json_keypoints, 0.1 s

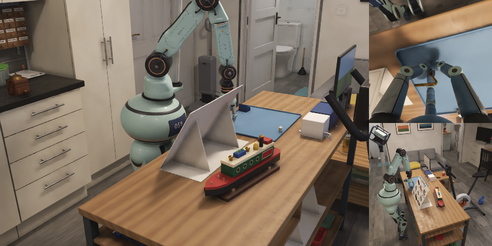R 283 148 31, 0 0 -100, 70 72 0, 13, tips 0 -7 147, 7 5 146, -23 14 148. Base. Camera 1090 -1441 719, -52 77 -37, 84 55 -2
{"arm": {"points": [282.4, 148.0, 151.3, 271.5, 136.0, 31.3, 294.3, 159.4, 31.3], "thumb": [0.0, -7.2, 146.8], "index": [7.4, 4.8, 146.5], "middle": [-23.0, 14.0, 148.4]}, "base": [0.0, 0.0, 0.000]}

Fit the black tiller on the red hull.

{"arm": {"points": [282.5, 148.0, 152.7, 275.9, 140.6, 32.7, 289.9, 154.9, 32.7], "thumb": [0.0, -4.5, 145.8], "index": [4.1, 4.3, 145.3], "middle": [-19.6, 11.7, 147.5]}}
